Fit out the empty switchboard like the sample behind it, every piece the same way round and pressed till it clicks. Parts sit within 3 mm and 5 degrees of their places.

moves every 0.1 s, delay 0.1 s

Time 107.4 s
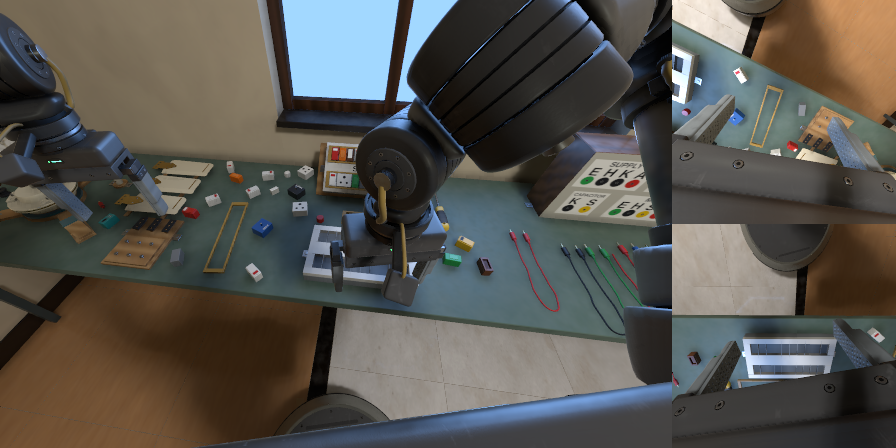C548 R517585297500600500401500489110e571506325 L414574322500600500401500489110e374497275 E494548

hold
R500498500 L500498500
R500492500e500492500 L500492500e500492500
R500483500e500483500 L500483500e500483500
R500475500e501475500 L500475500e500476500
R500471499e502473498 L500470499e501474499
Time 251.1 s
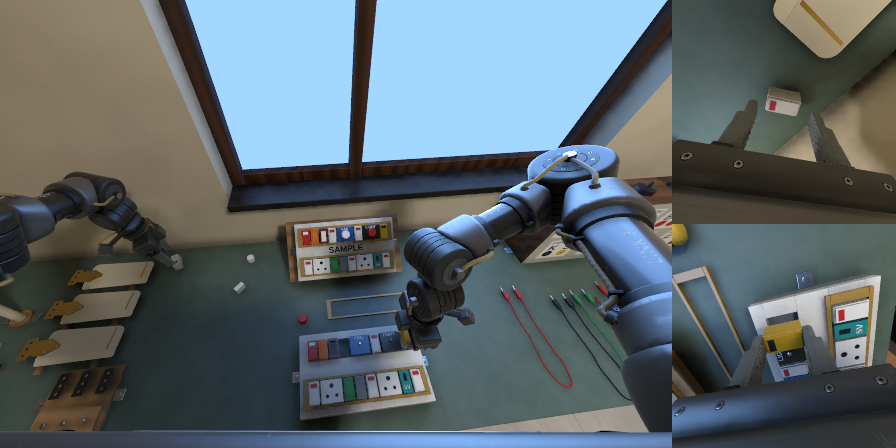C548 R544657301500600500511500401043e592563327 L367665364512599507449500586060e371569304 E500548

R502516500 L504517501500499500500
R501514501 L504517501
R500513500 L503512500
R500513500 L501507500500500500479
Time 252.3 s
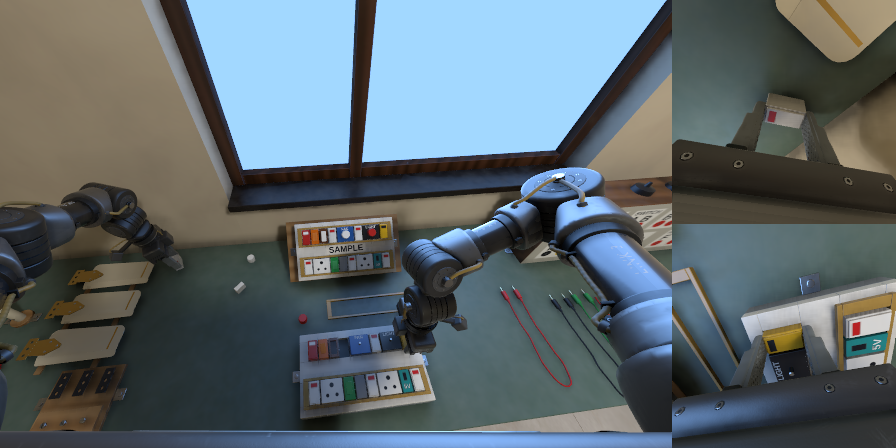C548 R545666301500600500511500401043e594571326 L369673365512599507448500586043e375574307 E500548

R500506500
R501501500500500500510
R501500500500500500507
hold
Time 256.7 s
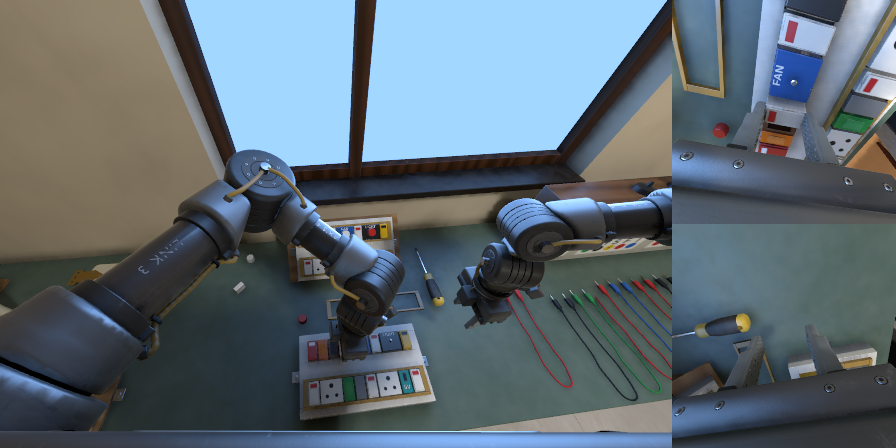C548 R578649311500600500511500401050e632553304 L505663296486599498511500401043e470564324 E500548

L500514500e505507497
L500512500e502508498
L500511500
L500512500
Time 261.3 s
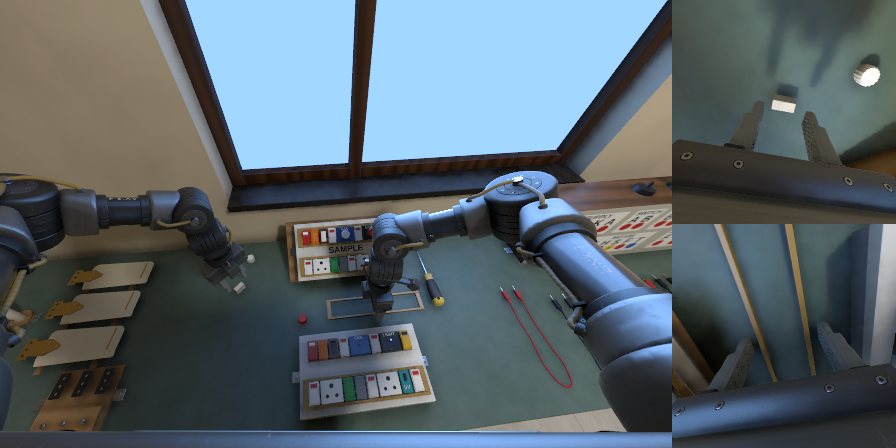C548 R529676329500600500511500401076e580575327 L426667341500600500560500580046e382565314 E500548

hold
hold
R500499499
R499493497
R497485492
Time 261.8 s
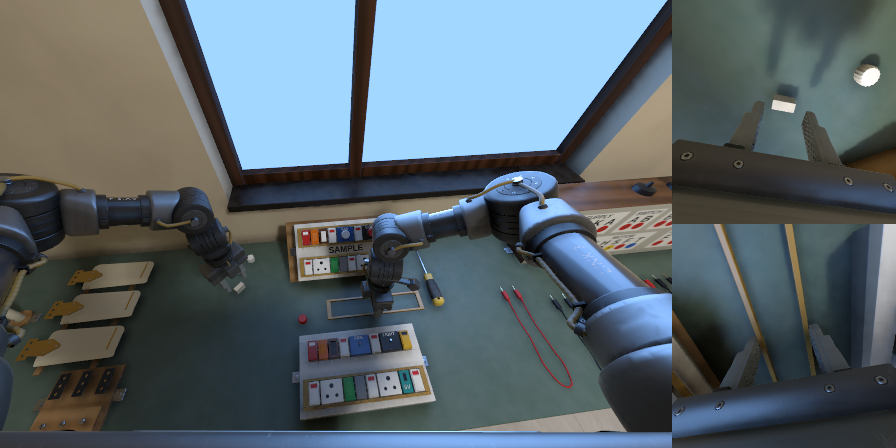C548 R529676328500600500511500401057e580575327 L426667341500600500560500580046e382565314 E500548

R491472480
R485463466e488478506
R478457452e475473508
R474459444500500500500e459468508
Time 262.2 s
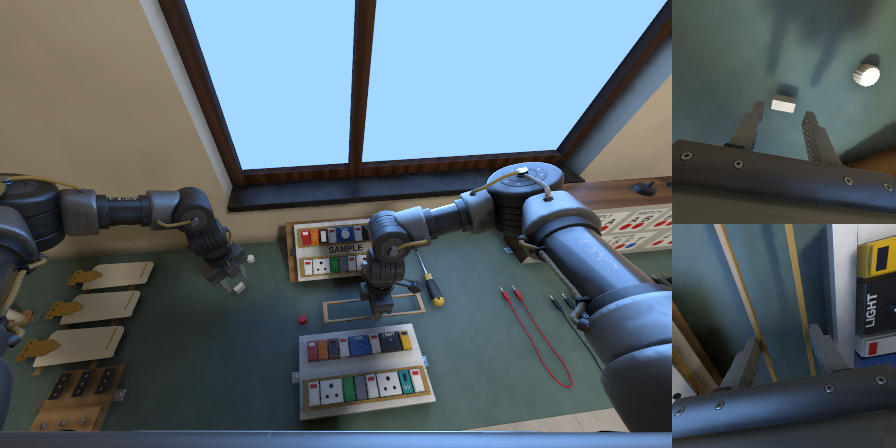C548 R526667322500600500511500401057e579570329 L426667341500600500560500580046e382565314 E500548

R476474446e453477505
R480490454e455491501
R487502469
R493504483
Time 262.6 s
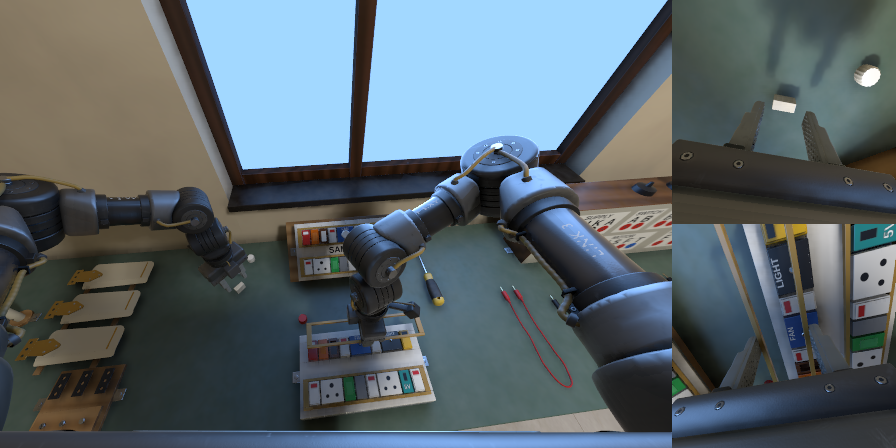C548 R517656302500600501511501401057e564561331 L426667341500600500560500580046e382565314 E500548

R498504493
hold
hold
hold
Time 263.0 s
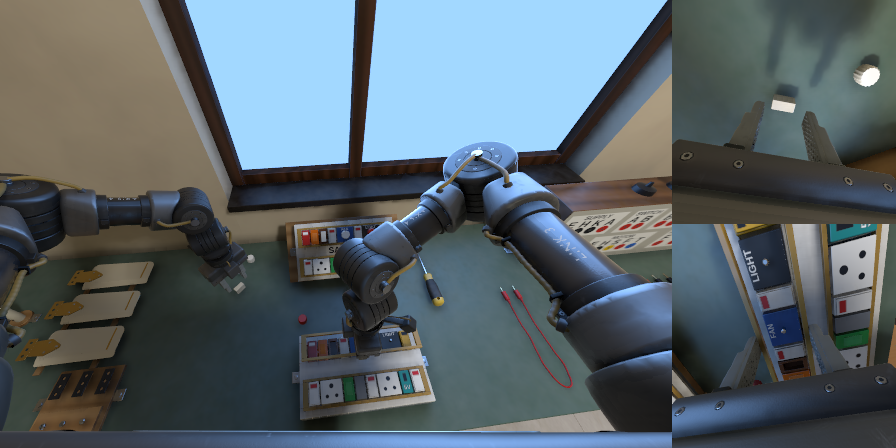C548 R515658297500600500511500401057e559563330 L426667341500600500560500580046e382565314 E500548

R499505500500500500490 L500506499
R499511500 L501512499500499500500
R500514500 L501517499500498500500
R500512500 L501517500
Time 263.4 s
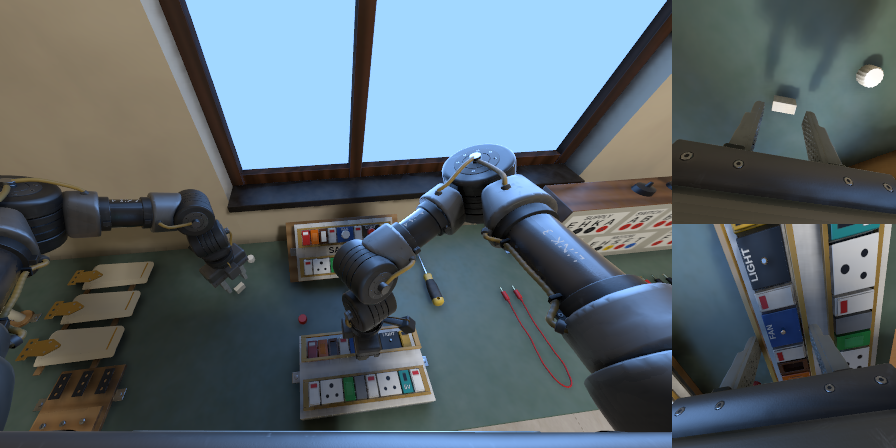C548 R515660298500600500511500401057e559565330 L426669341500600500560500580046e382567314 E500548

R500511501 L501513500
R500512500 L501507500500500500479
R501513500 L500503500
R501513499
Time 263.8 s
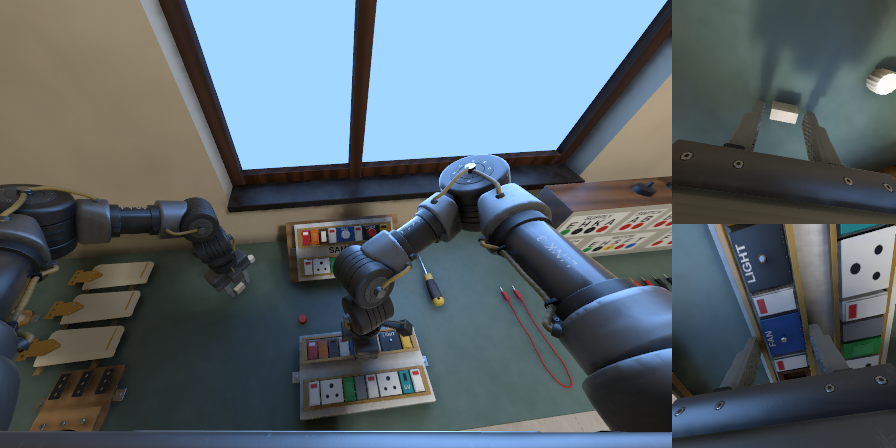C548 R515664298500600500511500401057e559569329 L427674341500600500559500581046e384570314 E500548

R500510500
R500509500 L500501500
hold
hold
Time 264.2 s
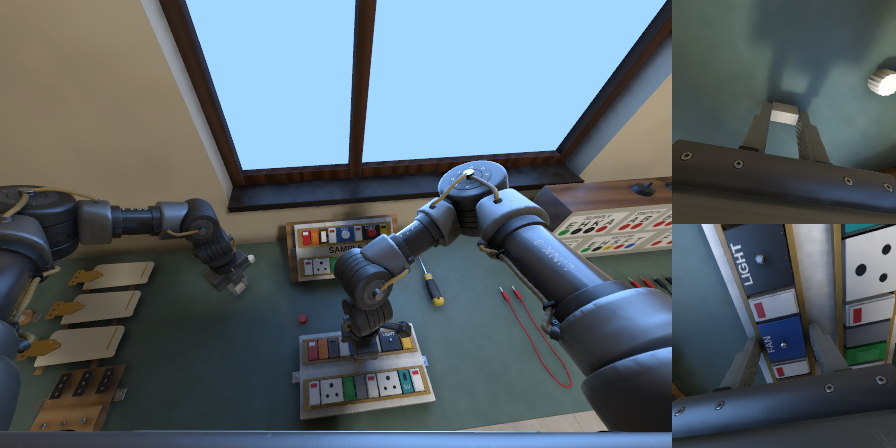C548 R515667298500600500511500401057e560572330 L426675341500600500559500581029e384571315 E500548

R500505500
R500501500500500500510
R500500500500500500507
hold
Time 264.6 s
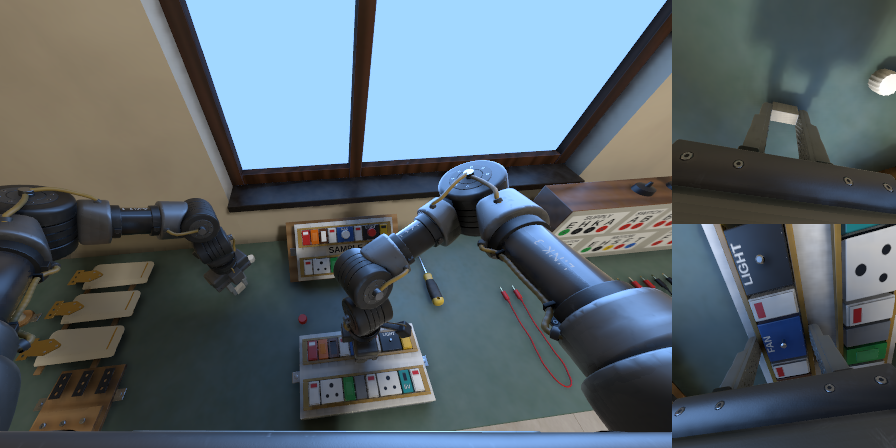C548 R515666298500600500511500401064e560571329 L426674341500600500559500581029e384570314 E500548

R500499500
R500498500 L500500500
R500493500 L500495500
R502486501 L502487499
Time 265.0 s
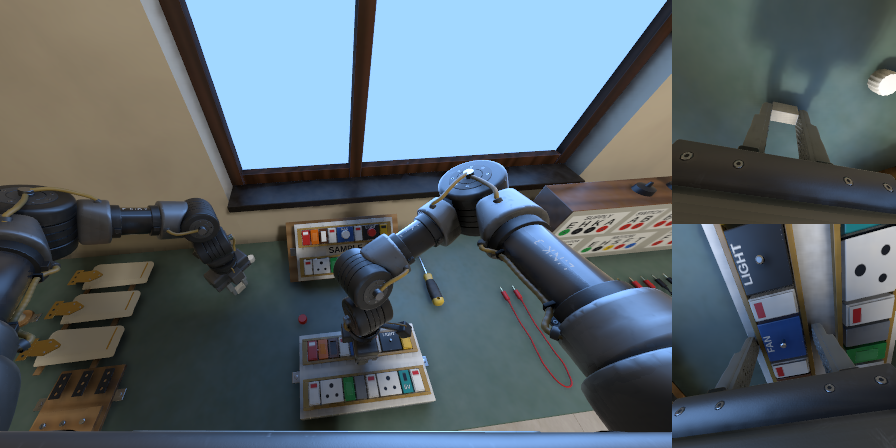C548 R515666298500600500511500401064e560571329 L426674341500600500559500581029e384570314 E500548

R510474503 L508474495500497500500
R522465507 L517464489500495500500e502478505
R541464513 L532463480500491501500
R558470518e566466497 L547469472499487501500
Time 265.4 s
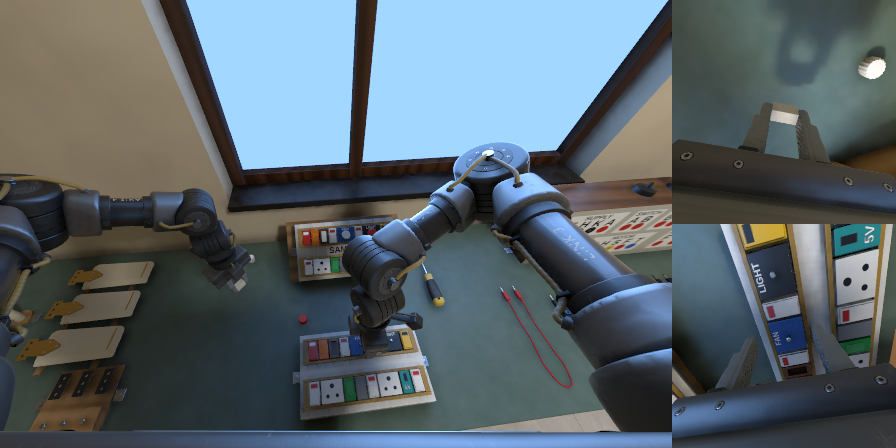C548 R520656299500600500511500401064e564564331 L431664338501600501555499584029e383566314 E500548

R571483522e585477489 L558483465499484500500
R575493523e590486479 L563493462499482500500e549499525
R567499521e583493474 L565499459499481500500e562499527
R553500517 L566499459500481500500e567501525
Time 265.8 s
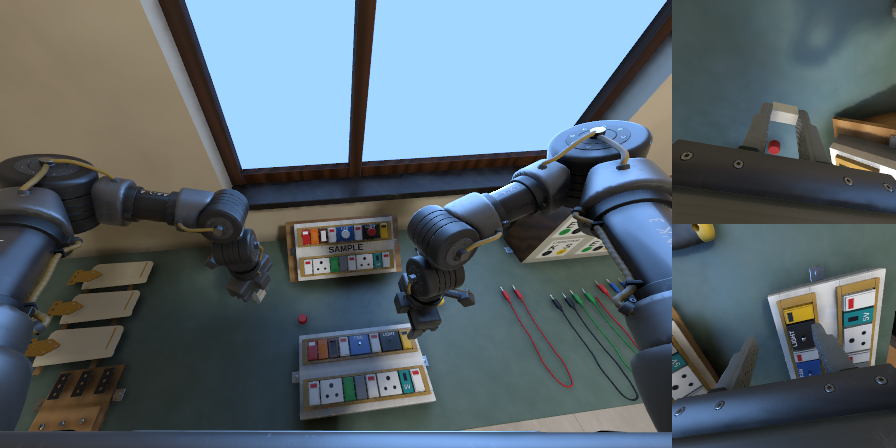C548 R549649309500600500511500401064e601553324 L455658323500600500533500595029e401562324 E500548

R534501510 L566500458500481500500e575501521
R517500505 L564500459500481499500e579499515
R505500502 L563500460499481500500e581500509
R501500501 L561500462499481500500e580498502
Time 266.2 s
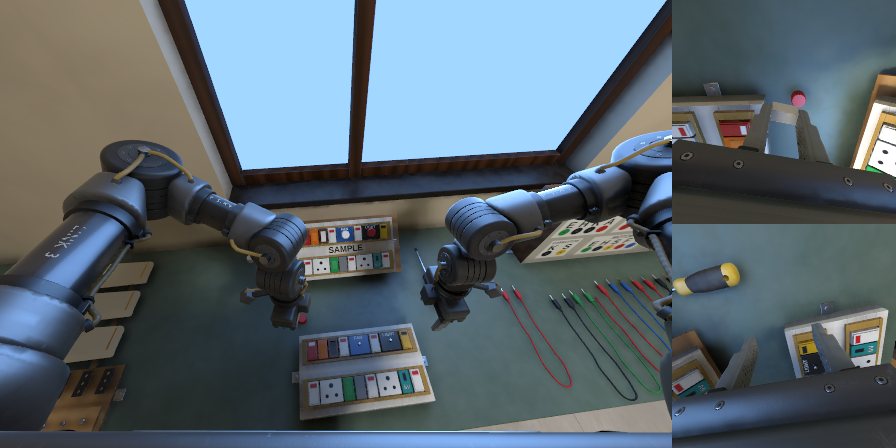C548 R559649311500600500511500401064e612552319 L478658309500600501511499599029e424562330 E500548

L553500467500484500500e571496497
L542500474500487499500e555498493
L526500482500492499500e533501494
L513500491500495500500e516503497
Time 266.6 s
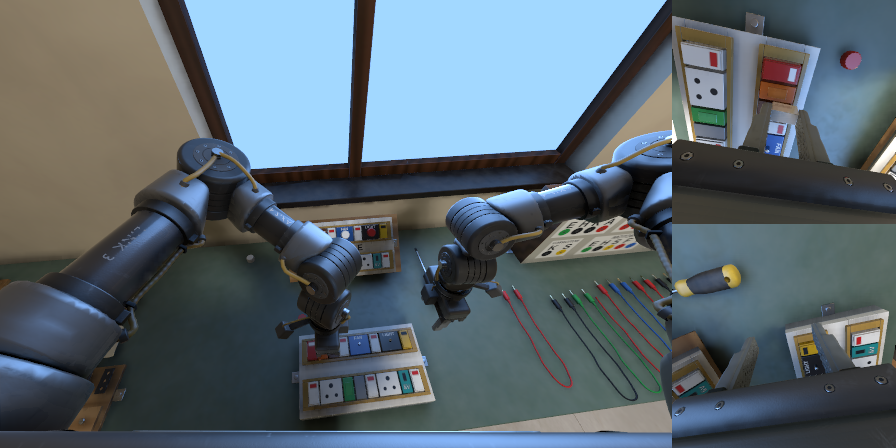C548 R559649312500600500511500401064e611552319 L497658297500600500491500600029e451562330 E500548

L504500497500498500500
hold
hold
hold
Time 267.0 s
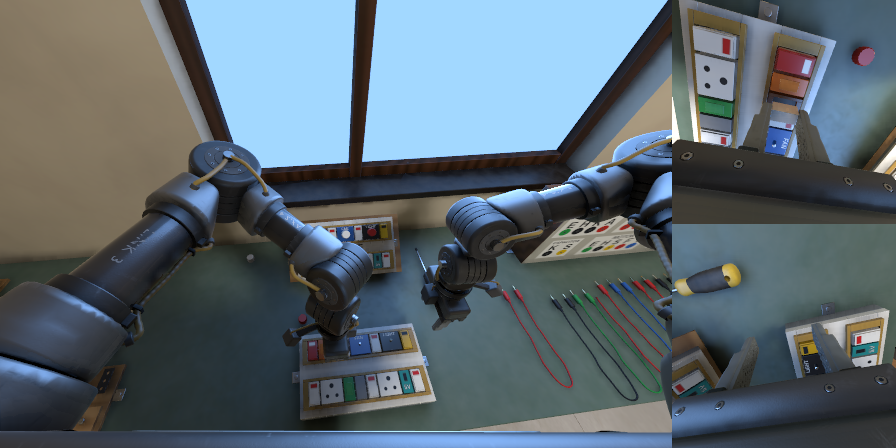C548 R559649312500600500511500401064e612552319 L499657296500600500489500599029e456562328 E500548

L500504500500500500490
R500500500 L500508501
L500510501
L500509500
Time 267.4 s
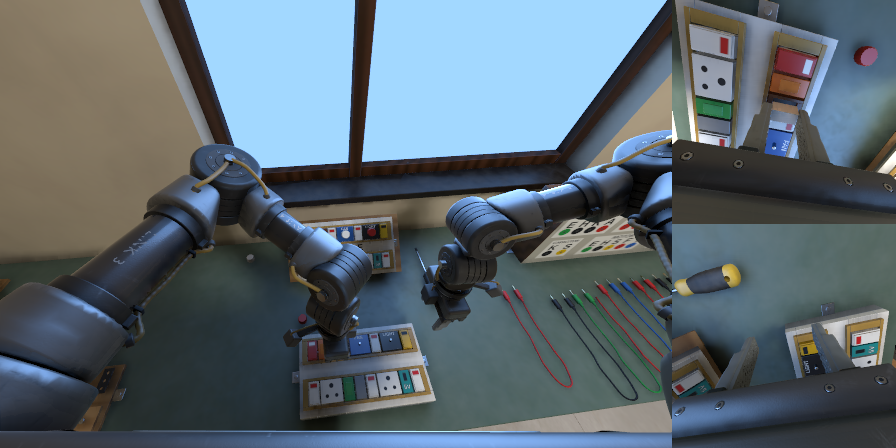C548 R559649312500600500511500401064e612552319 L499660296500600500488500599029e456564328 E500548

L500509499
L500510500
L501510500
L501511500
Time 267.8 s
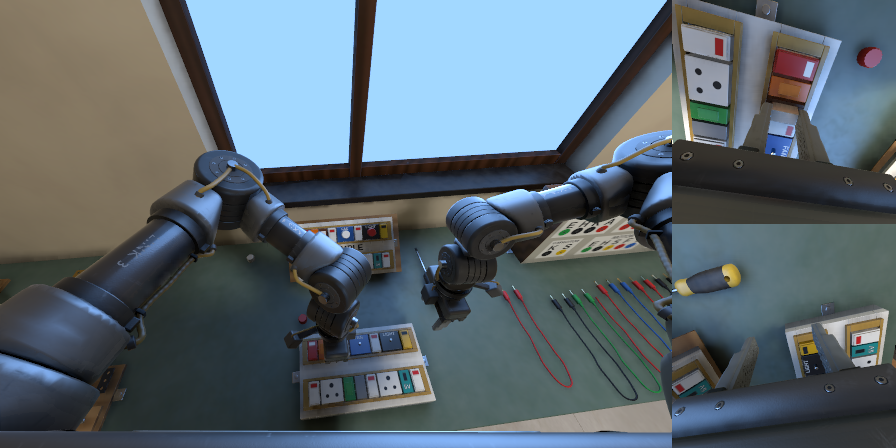C548 R559649312500600500511500401064e612552320 L499662296500600500489500599029e456566329 E500548

L501512500
L501512500
L501510500
hold
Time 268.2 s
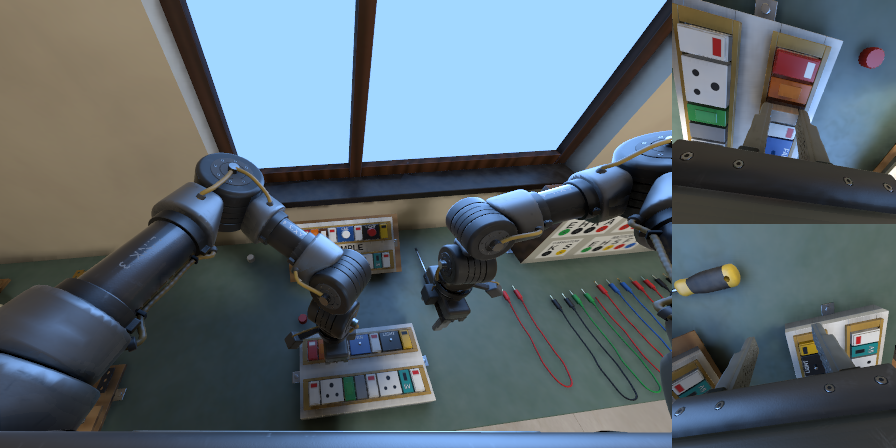C548 R559649312500600500511500401064e612552319 L499663296499600500489500599029e456567328 E500548

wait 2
L501505500
L500501500500500500510
L500500500500500500507
hold
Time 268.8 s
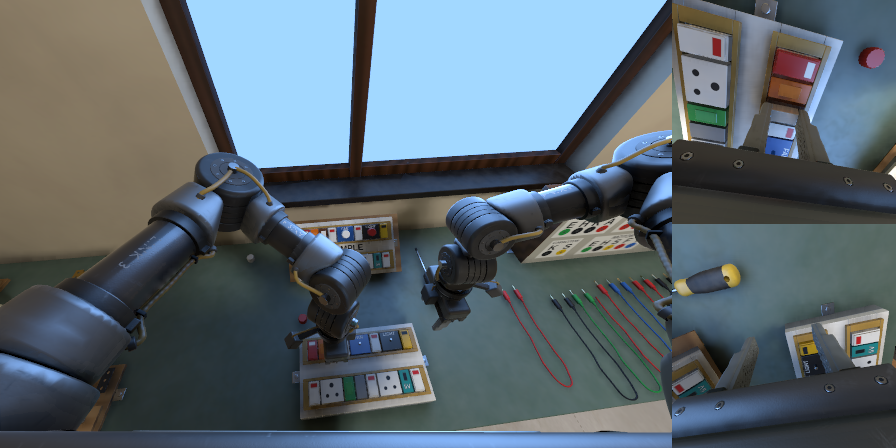C548 R559649312500600500511500401064e612552319 L499663296500600500489500599030e456567328 E500548

L500499500
L500498499
L500495500
L500491500
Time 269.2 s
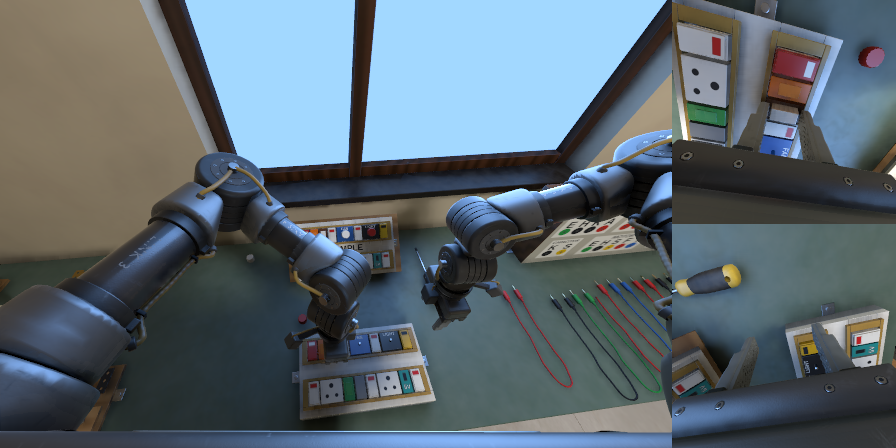C548 R559649312500600500511500401064e612552319 L499663296500600500489500599036e456567328 E500548

L500485501
L499483501
L493488506500496500500
R499500500500500500476 L486495514499491500500
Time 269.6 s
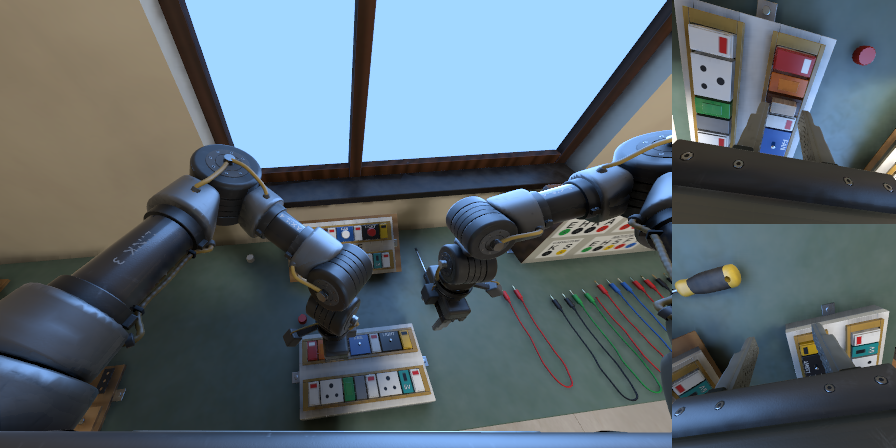C548 R559649312500600500511500401064e612552319 L499658296500600500489500599036e456563328 E500548

R496500500 L473499527499483500500e460493507
R491500501 L462500539500476499500
R477500502 L452500549500471500500
R462500503 L447501553500468500504
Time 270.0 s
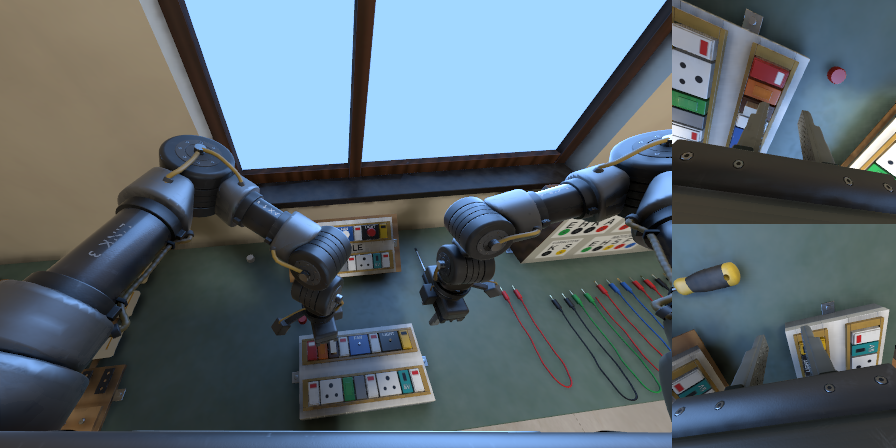C548 R557649312500600500511500401040e610552320 L490657305500600500469500595036e442561331 E500548

R443500504 L446500555500466500500
R431502504e426503525 L445500556501465500500e439494491
R422507505 L445500556501465500500e447493489
R420513505 L445500555500466500500e454496488
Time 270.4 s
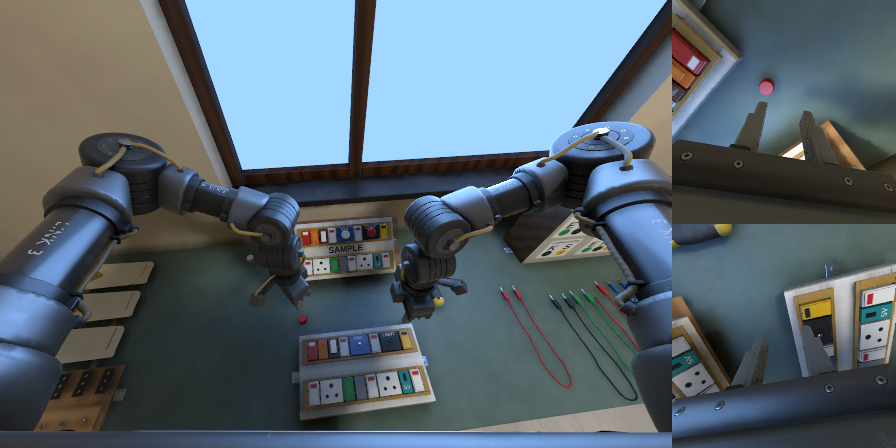C548 R538650313500600500511500401040e590554328 L470657326500600500431500572040e417559329 E500548

R419519505 L446500555500466500500e462498488
R420523505 L447500555500466500500e471500490
R421524505 L448504555501466500500e481501493
R425525504 L450511552501468501500e490510495
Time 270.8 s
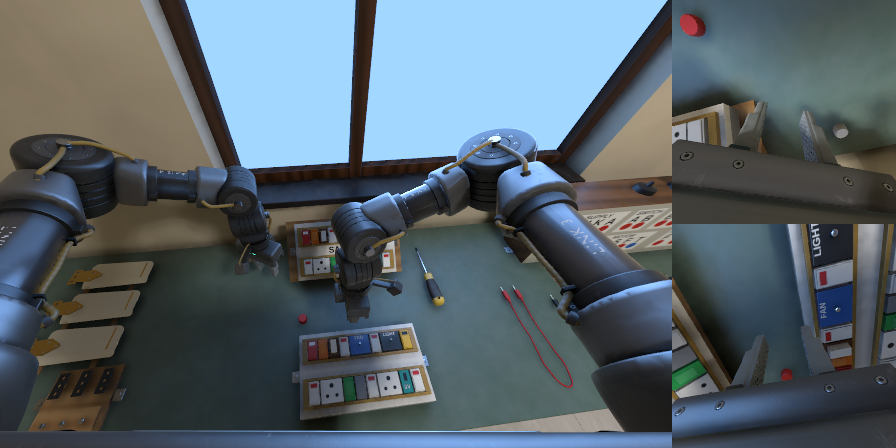C548 R507656315500600499511499401040e559559331 L449656348500600499406501534040e401557325 E500548

R435524504 L456521545501472501500e499518498
R449523504 L465529535500478500500e506523500
R469517504 L479526522500486500500
R484510502 L490517512501493501500
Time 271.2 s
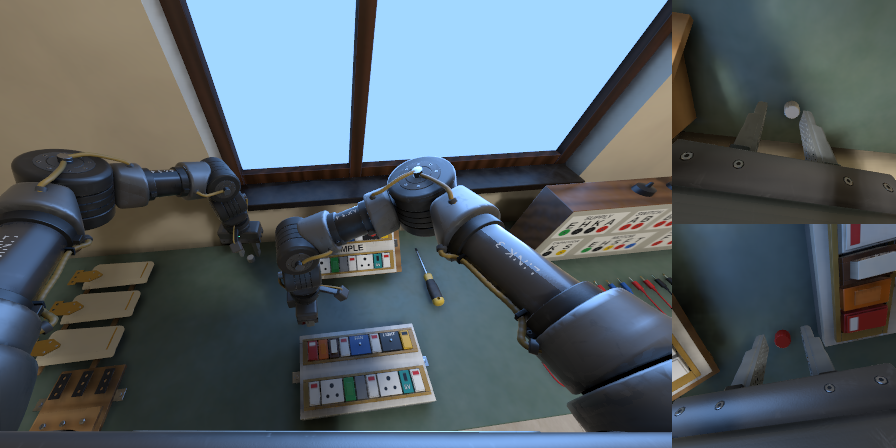C548 R482666317501600499511499401040e534568324 L431664365500600499400500495040e400563324 E500548

R495504502 L498508504501498501500
hold
R501500500
L501500499500500500500
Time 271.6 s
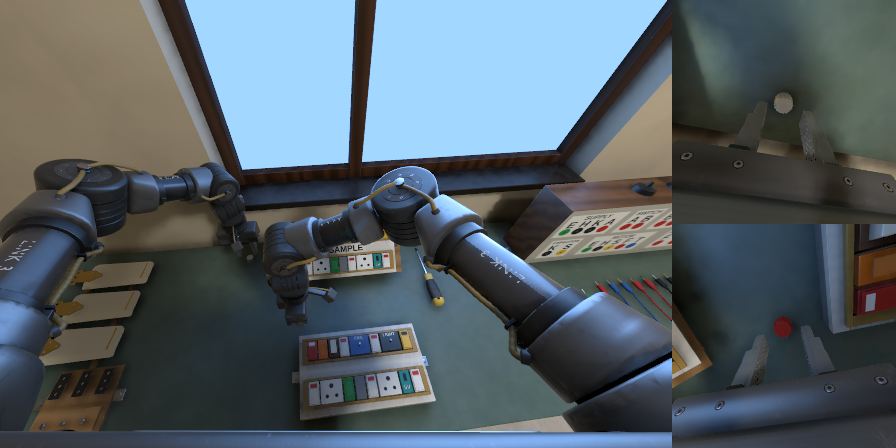C548 R477668317500600500511500401040e529570322 L428668369500600500401500489040e401566324 E500548

hold
R501503500
R501509500
R501515500
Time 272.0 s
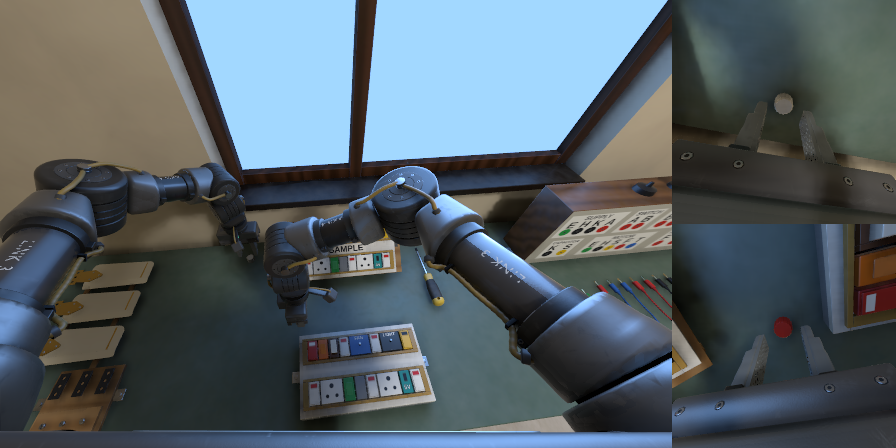C548 R477668317500600500511500401040e530570322 L428668368500600500401500489040e401566324 E500548

R500517501e502520496
R500516501e503521496
R501511500
R501506500501500500479
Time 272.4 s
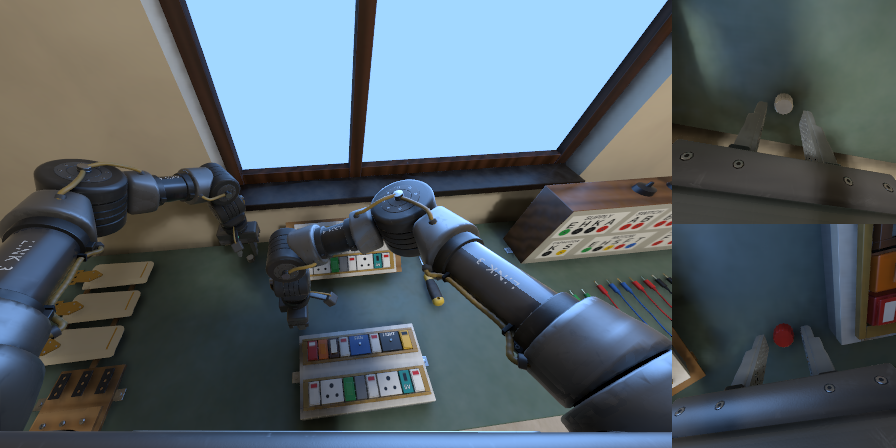C548 R477674318500600500511500401040e530576321 L428668368500600500401500489040e401566324 E500548

hold
hold
hold
hold
